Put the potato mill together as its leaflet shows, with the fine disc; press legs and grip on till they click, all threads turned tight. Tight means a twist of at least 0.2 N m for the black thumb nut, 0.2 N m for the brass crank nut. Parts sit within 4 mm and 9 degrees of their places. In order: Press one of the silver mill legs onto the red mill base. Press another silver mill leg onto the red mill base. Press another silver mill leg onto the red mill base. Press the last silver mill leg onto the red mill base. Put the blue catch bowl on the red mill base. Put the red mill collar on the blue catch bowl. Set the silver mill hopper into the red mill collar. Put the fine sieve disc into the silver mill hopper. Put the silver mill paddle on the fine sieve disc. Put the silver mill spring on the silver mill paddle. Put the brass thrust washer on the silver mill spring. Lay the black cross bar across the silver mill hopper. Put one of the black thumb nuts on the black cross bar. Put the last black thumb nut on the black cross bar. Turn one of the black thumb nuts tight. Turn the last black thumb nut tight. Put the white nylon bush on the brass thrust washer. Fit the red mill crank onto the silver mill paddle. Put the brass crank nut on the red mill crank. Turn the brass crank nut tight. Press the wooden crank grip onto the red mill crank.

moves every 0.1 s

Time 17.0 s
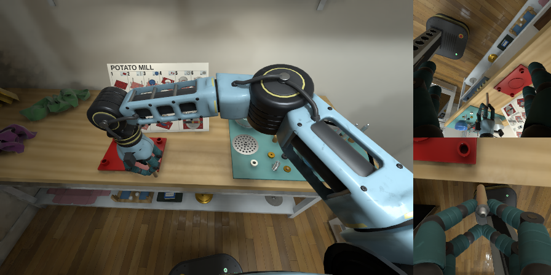C549 R457604310505600500600495506009t519488630i519513631m481505628r481495628e533540305 L378561257521597512449500586112t519566631i519434631m481434631r481566631e387548186

B504507497
B501502500
hold
B501502499
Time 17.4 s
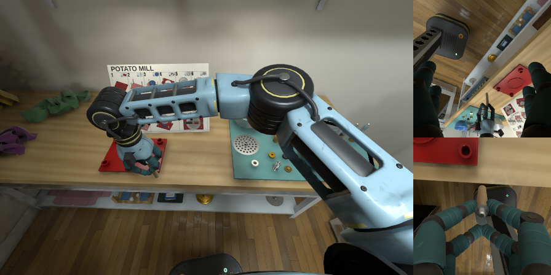C548 R456604311504600501600496506009t518488630i519512630m481505628r481495628e530540306 L377561257520597513448500586112t519566631i519434631m481434631r481566631e384548188

B502503498
B502504498
B503504499
B503505498
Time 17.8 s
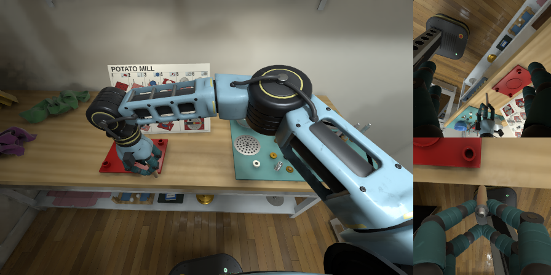C548 R456604311505600500600495506009t518488630i519512630m481505628r481495628e531540305 L377561257521597512449500586112t519566631i519434631m481434631r481566631e385548188

B503506498
B503507497
B504507497
B505507497
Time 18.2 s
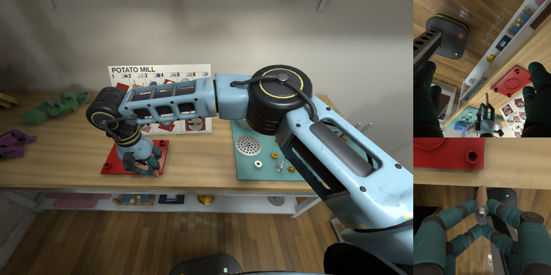C548 R456604311504600501600496506009t518487630i519512630m481505628r481495628e530540306 L377561257521597512448500586112t519566631i519434631m481434631r481566631e384548188

B505508497
B505509496
B505509496
B506509496
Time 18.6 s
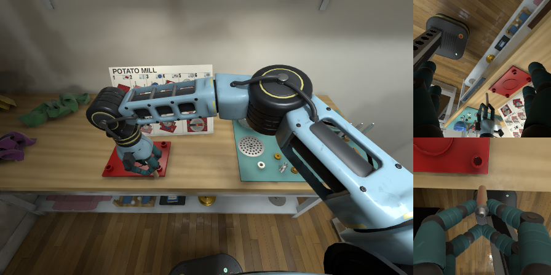C548 R456604311504600500600496506009t518487630i519512630m481505628r481495628e531540305 L377561257521597512449500586112t519566631i519434631m481434631r481566631e385548187

B506509496
B506510496
B505510496
B505510496
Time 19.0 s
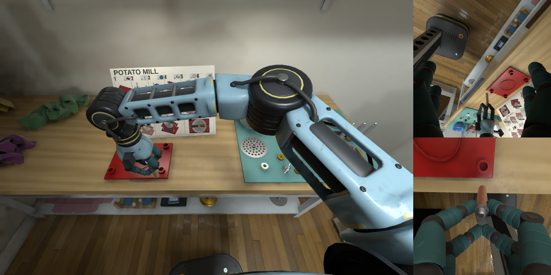C548 R456604311504600500600496506009t518487630i519512630m481505628r481495628e531540305 L377561257521597512448500586112t519566631i519434631m481434631r481566631e385548187

B506509496
B506509496
B505509497
B505509497
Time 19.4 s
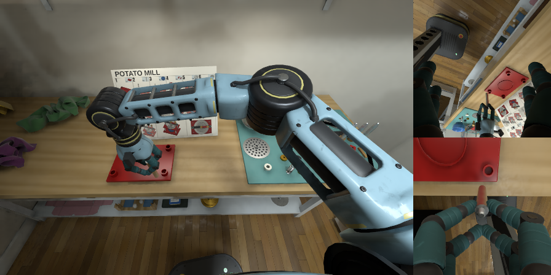C548 R456604311504600500600496506009t518487630i519512630m481505628r481495628e531540305 L377561257521597512449500586112t519566631i519434631m481434631r481566631e385548187

B505508497
B505508496
Rt501527485 B505508496
B504507497
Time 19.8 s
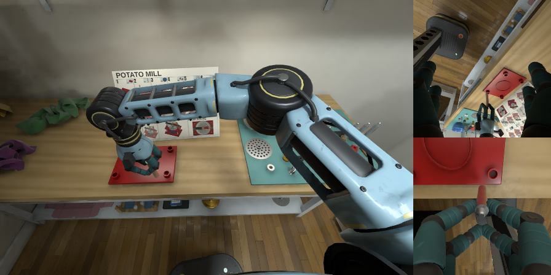C548 R456604311504600500600496506009t518488630i519512630m481505628r481495628e531540305 L377561257521597512448500586112t519566631i519434631m481434631r481566631e385548188

B503506498
B503506498
B503505498
B503504498
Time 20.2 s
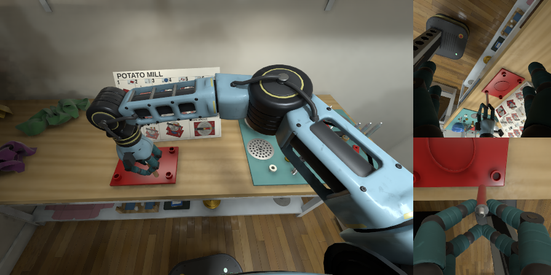C548 R456604311504600500600496506009t519488630i519512630m481505628r481495628e531540306 L377561257521597512448500586112t519566631i519434631m481434631r481566631e385548188

B502503498
B502503499
hold
B501501500
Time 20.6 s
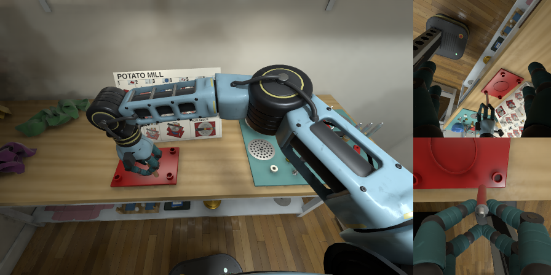C548 R456604311504600500600496506009t519488630i519512630m481505628r481495628e531540305 L377561257521597512449500586112t519566631i519434631m481434631r481566631e384548188

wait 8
Rm500469474r500531474
Rm500470474r500530474
hold
Rm500471474r500529474
Rm500472475r500528475
Rm500473475r500527475
Rr500526476
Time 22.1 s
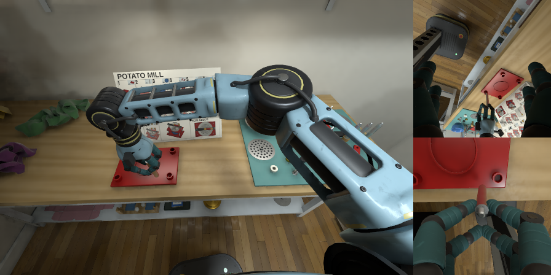C548 R456604311504600500600496506009t519488630i519512630m481505625r481495625e530540306 L377561257521597512448500586112t519566631i519434631m481434631r481566631e384548188

Rm500474476
Rm500475477r500525477
Rm500477478r500524478
Rm500475479r500525479 B503501498
Rm500474480r500526480 B513503493
B527506487
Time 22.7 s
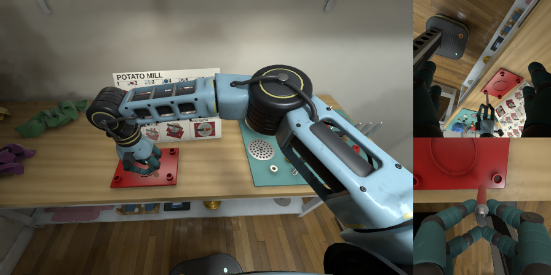C548 R456604311504600501600496506009t519488630i519512630m481505624r481495624e530541307 L377561257521597513448500586112t519566631i519434631m481434631r481566631e384548190

Rm500473481r500527481 B536509483
Rm500472480r500528480 B536509482
Rm500471480 B528507485
Rm500471479r500529479 B515504492
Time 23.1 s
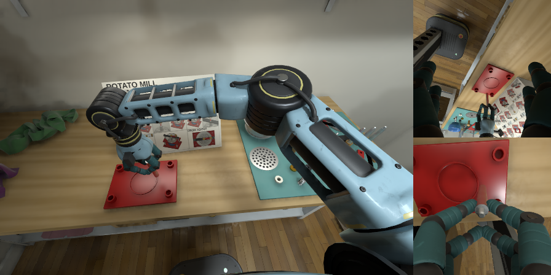C549 R457605310505600500600495506009t519488630i519512630m481505625r481495625e531540303 L377562257521597512449501586112t519566631i519434631m481434631r481566631e385548186

Rm500470478 B505506497
Rr500530478 B503515498
Rm500471477r500529478 B506527495
Rm500470477r500531477 B510538493
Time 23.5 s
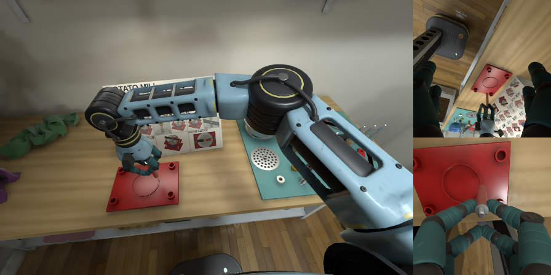C548 R455603311504600501600496506009t519488630i519512630m481505626r481495626e527541307 L376560257520597513448499586112t519566631i519434631m481434631r481566631e382548189

B513546491
B515551490
B516553489
B515551489
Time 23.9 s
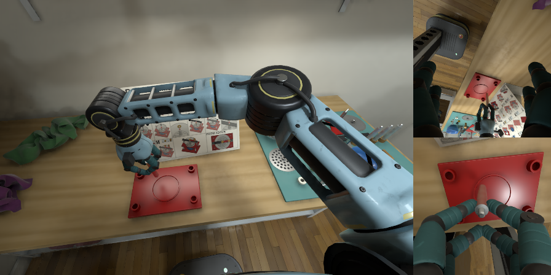C548 R456604311505600500600495506009t519488630i519512630m481505626r481496626e531540305 L377561257521597512449500586112t519566631i519434631m481434631r481566631e385548188

B513547490
B511540492
B509531494
B506520496
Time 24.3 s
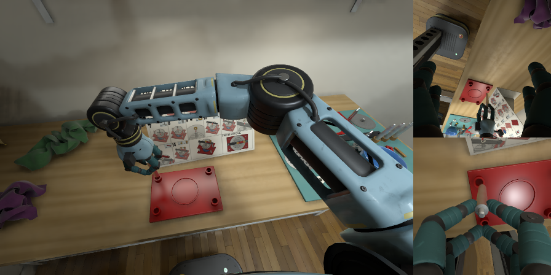C548 R457604311505600500600495506009t519488630i519512630m481505626r481496626e531540306 L377561257521597512448500586112t519566631i519434631m481434631r481566631e384548188

hold
hold
hold
hold
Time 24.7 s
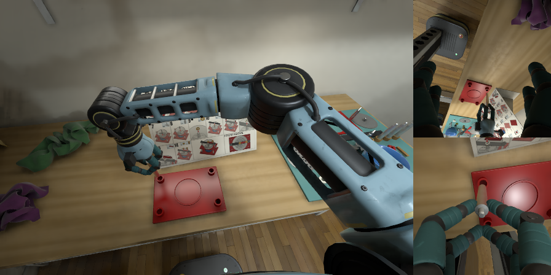C548 R457604311504600501600496506009t519488630i519512630m481505626r481496626e530540306 L377560257520597512449500586112t519566631i519434631m481434631r481566631e384548188

hold
hold
hold
hold
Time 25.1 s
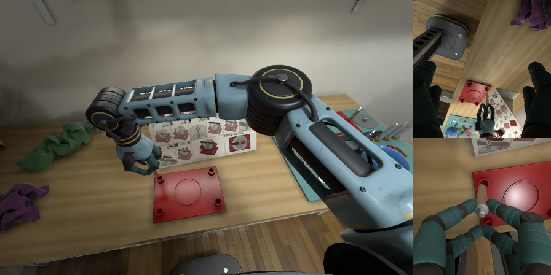C548 R457604311505600500600495506009t519488630i519512630m481505626r481496626e531540305 L377561257521597512449500586112t519566631i519434631m481434631r481566631e385548188

R503499499
R505503500500500502500
R507506501499500504500
R509509502499500505500
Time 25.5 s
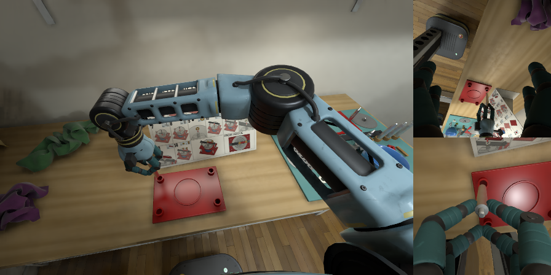C548 R457605311503600500600497506009t519487630i519512630m481505626r481496626e532541307 L377561257521597512448500586112t519566631i519434631m481434631r481566631e384548188

R508509502499500505500
R506508501
R503507500
R502506499
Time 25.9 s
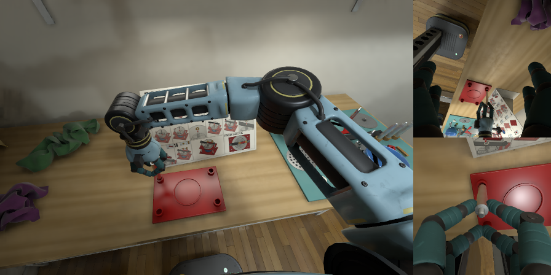C548 R459608312498600499600502506009t519487630i519512630m481505626r481496626e536542308 L377561257521597512449500586112t519566631i519434631m481434631r481566631e384548188

R501505499
R501505499
R501505499
R502505499
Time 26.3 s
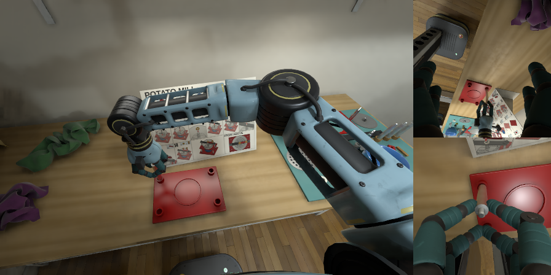C548 R459611312498600499600502506009t519487630i519512630m481505626r481496626e536544308 L377561257521597512448500586112t519566631i519434631m481434631r481566631e384548188

R502504499
R502503499
hold
hold
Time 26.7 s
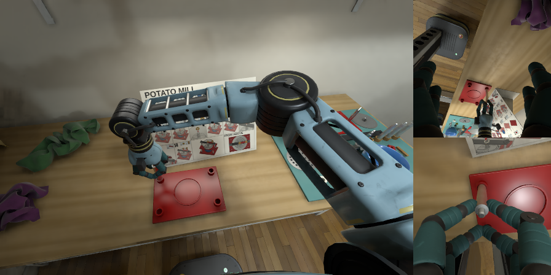C548 R459612312498600499600502506009t519487630i519512630m481505626r481496626e536544308 L377561257521597512448500586112t519566631i519434631m481434631r481566631e384548188

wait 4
R502499499
hold
hold
hold
R502503499
R502508499
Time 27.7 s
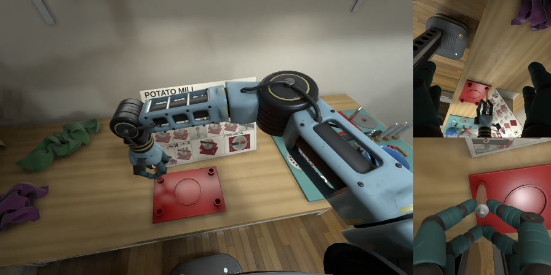C548 R459612312498600499600502506009t519487630i519512630m481505626r481496626e536544308 L377561257521597512448500586112t519566631i519434631m481434631r481566631e384548188

R502512499
R501512499
R501511499
R502510499
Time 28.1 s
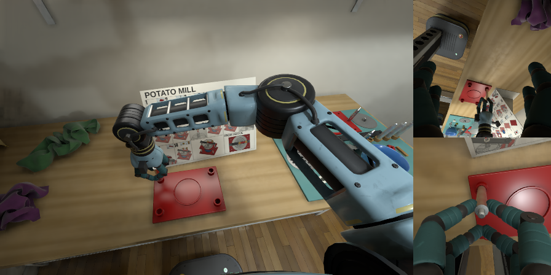C548 R459615312498600500600502506009t519487630i519512630m481505626r481496626e536546309 L377561257521597512448500586112t519566631i519434631m481434631r481566631e384548188

R502510499
Rt500530482i500461470m500468476r500531476
R502505499
R502501499
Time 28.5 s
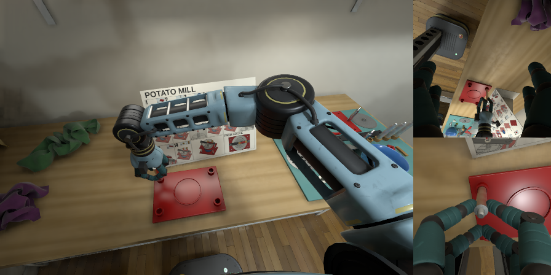C548 R459616312498600501600502506009t519487630i519512630m481505627r481495627e535546309 L377561257521597512448500586112t519566631i519434631m481434631r481566631e384548188

R503497499
R503495499
R503495499
R503495499
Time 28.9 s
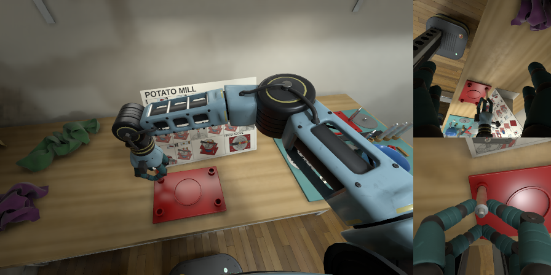C548 R459615311498600499600502506009t519487630i519512630m481505627r481495627e536545308 L377561257521597512449500586112t519566631i519434631m481434631r481566631e385548188

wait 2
Rt500516493i500477488m500482490r500518490
R503495499t500501500i500501500m500501500r500501500
R503494499t500498500i500502500m500502500r500498500
R503492499t500497500i500504500m500504500r500496500
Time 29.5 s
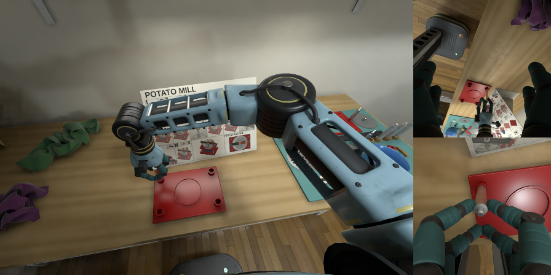C548 R459614311498600499600502506013t519484631i519513630m481507628r481494628e536545308 L377561257521597512448500586112t519566631i519434631m481434631r481566631e385548188

R502481499t500494499i500507500m500509501r500491501
R502469500t500494499i500507500m500511502r500489502
R508453503500502500500t500494500m500511503r500489503
R517446507500505500500t500498500i500503500m500508502r500492502
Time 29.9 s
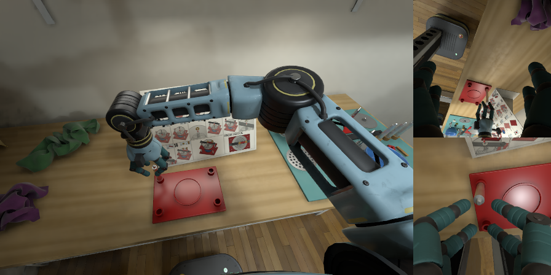C548 R460607312498600499600502506025t519478630i519519630m481515629r481485629e537541308 L377561257521597512448500586112t519566631i519434631m481434631r481566631e384548188

R537457516500510499500i500502501
R555474524500515499500m500503501r500497501
R568491530500519499500t500501501
R572500532500520499500
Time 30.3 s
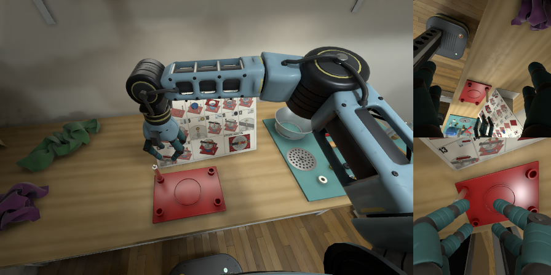C548 R475594319498600500599502490029t519477631i519522631m481521631r481479631e553535311 L377561257521597512448500586112t519566631i519434631m481434631r481566631e384548188

R573503532499520499500r500499500
R573504532499520499500
R573504532499520499500e557503490
R574505532500521499500e554502486
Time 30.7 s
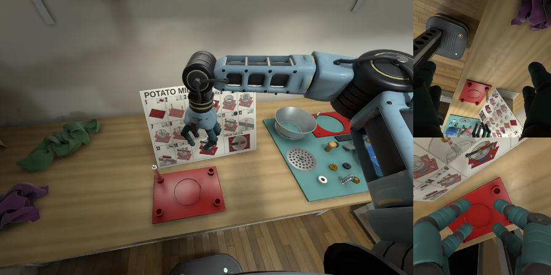C548 R496595329498600500595502470028t519478632i519522631m481522631r481478631e574536309 L377561257521597512448500586112t519566631i519434631m481434631r481566631e384548188

R574505533500521499500e551504483
R574505533500521499500e545505482
R573505533500520499500e539506482
R573505533500520499500
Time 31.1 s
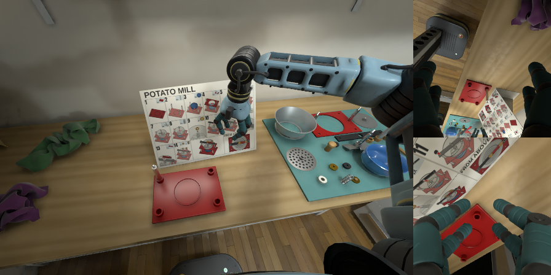C548 R524596343498600500583502445028t519478632i519522631m481522631r481478631e591537304 L377561257521597512448500586112t519566631i519434631m481434631r481566631e384548188

R573504532500520499500
R574505532500521499500
R574505532500521499500
R574505533500520499500
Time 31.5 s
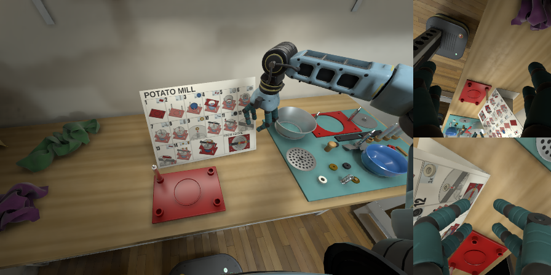C548 R548598354498600500568501426028t519478632i519522631m481522631r481478631e601540298 L377561257521597512448500586112t519566631i519434631m481434631r481566631e384548188

R574505533500520499500
R571505532500520499500
R561504526500517499500e501501499
R547503519500513499500
